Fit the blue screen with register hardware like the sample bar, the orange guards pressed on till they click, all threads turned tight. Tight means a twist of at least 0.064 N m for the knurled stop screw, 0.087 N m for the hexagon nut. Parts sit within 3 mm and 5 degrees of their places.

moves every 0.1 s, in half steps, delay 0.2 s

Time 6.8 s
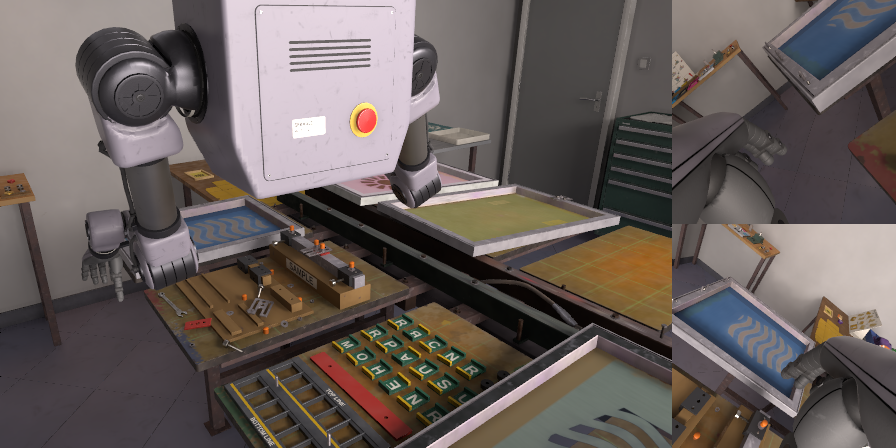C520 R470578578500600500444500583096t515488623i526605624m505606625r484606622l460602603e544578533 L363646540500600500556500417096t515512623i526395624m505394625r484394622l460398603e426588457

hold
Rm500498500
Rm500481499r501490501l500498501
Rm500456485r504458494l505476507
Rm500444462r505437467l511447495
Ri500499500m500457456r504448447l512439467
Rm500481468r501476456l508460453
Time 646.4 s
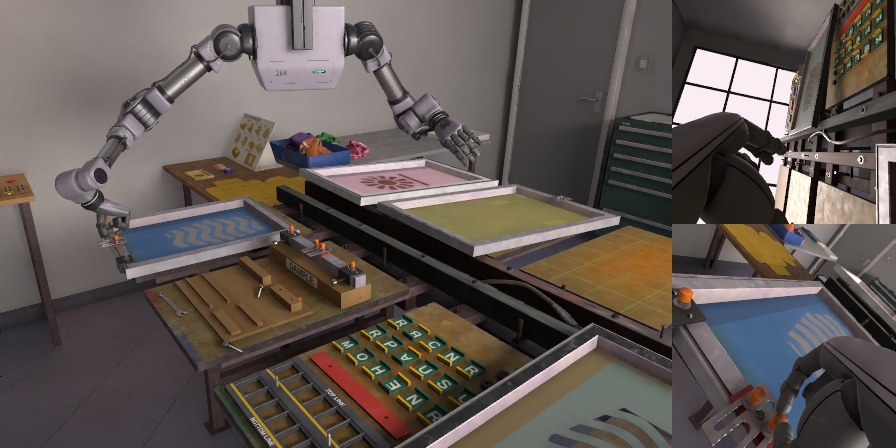C520 R334646619502600499559500581001t515534609i522556610m505545562r488543556l472540551e350561663 L595589624561574472513526596096t515512623i526395624m505394625r484394622l460398603e568577740

Rt501503499i500497499
Rt500500499i500499500
Rt500499500i500501500
hold
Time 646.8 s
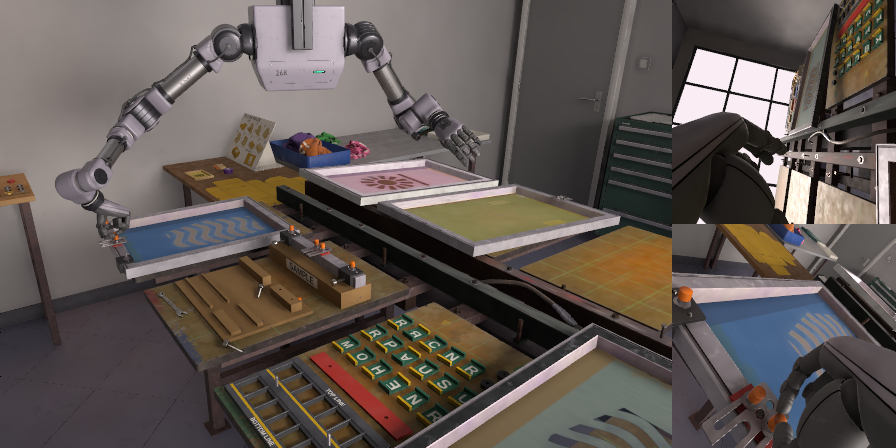C520 R334646619502600499559500581001t515534609i522556610m505545562r488543556l472540551e350561662 L595589624561574472513526596096t515512623i526395624m505394625r484394622l460398603e568577740

Rt500498500i500502499
Rt500496500i500505500m500499504r500499504l500499503
Rt500497500i500505500m500498507r500498506l500499504
Rm500499508r500497507l500499505
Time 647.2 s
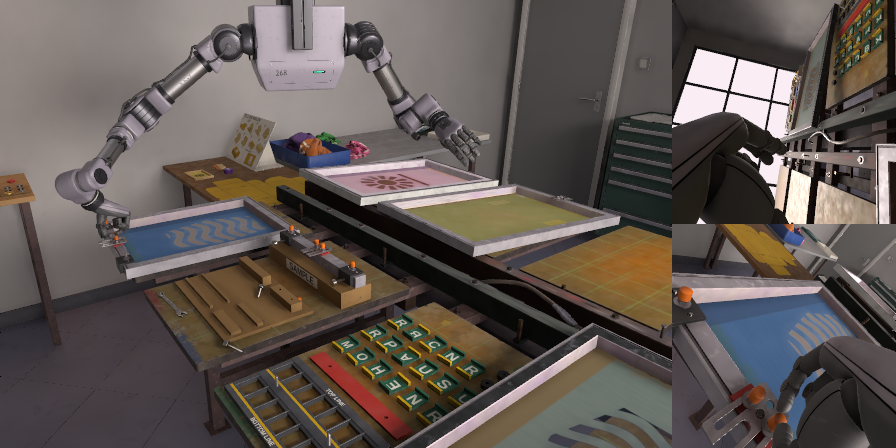C520 R334646619502600499559500581003t515533608i522557609m505545562r488543556l472540551e350561662 L595589624561574472513526596096t515512623i526395624m505394625r484394622l460398603e568577740

Rm500499507r500499506l500499505
Rm500500505r500500504l500499504
R498496498r500500503l500499503
R497490494l500499502
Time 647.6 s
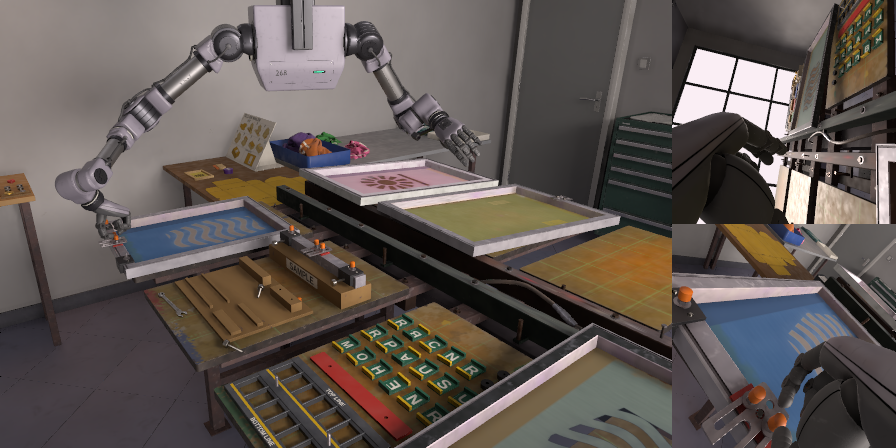C520 R334646619502600499559500581007t515530608i522562610m505543572r489540564l473539557e350561662 L595589624561574472513526596096t515512623i526395624m505394625r484394622l460398603e568577740

R493488487m500500501
R490494479502500502500
R492502479
R497502486502500502500
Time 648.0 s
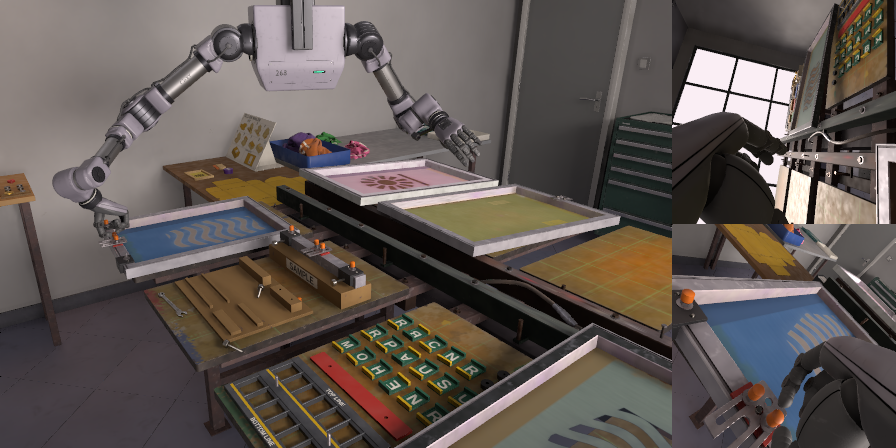C520 R333644617501600499559500581007t515530609i522562610m505543574r489540566l473537559e350561661 L594589624561574472513526596096t515512623i526395624m505394625r484394622l460398603e568577740

hold
hold
hold
R500504500
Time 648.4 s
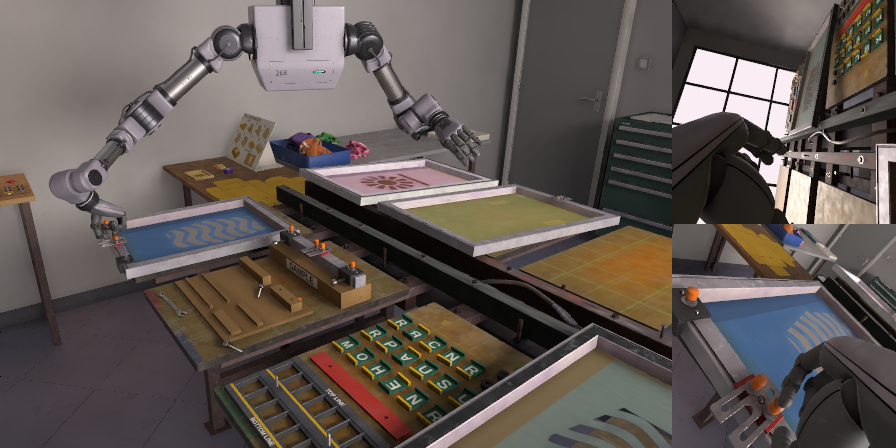C520 R332644615500600500559500580007t515530609i522562610m505543574r489540566l473537559e353563657 L595589624561574472513526596096t515512623i526395624m505394625r484394622l460398603e568577740

R500508500
R502508502
R502506502
R504506502
R504508502
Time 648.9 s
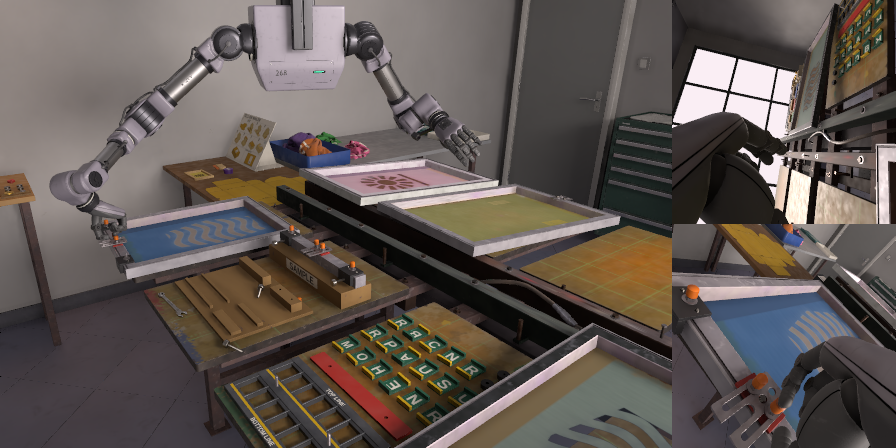C520 R332645615500600500559500580007t515530609i522561609m505543574r489540566l473537559e353564657 L595589624561574472513526596096t515512623i526395624m505394625r484394622l460398603e568577740

R504510502i500502502
R506512503
R506514503i500504503
R506514503i500504504
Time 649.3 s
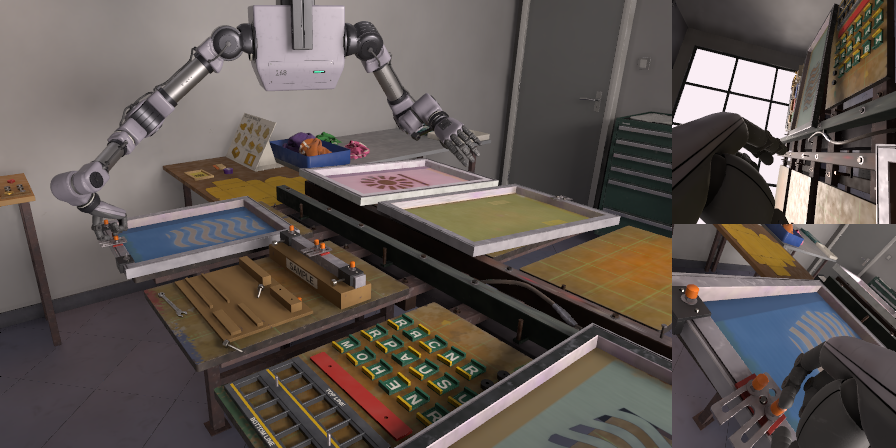C520 R333646615500600501559499581006t515530609i522560607m505543574r489540566l473537559e354564657 L594589624561574472513526596096t515512623i526395624m505394625r484394622l460398603e568577740

R508516503i500505505
R508518503i500506506
R508520505
R510520505i500507507
